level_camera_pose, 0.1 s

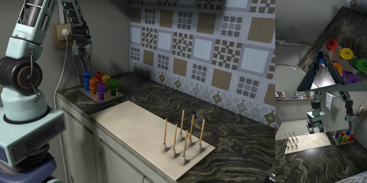R -296 411 1226, -3 90 43, 100 1 5, 14. Base. Camera 560, 1 42 91, 100 -2 0
R426603556497590543600501505014 B500500500

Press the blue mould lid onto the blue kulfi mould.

R425607556497590543600501505010
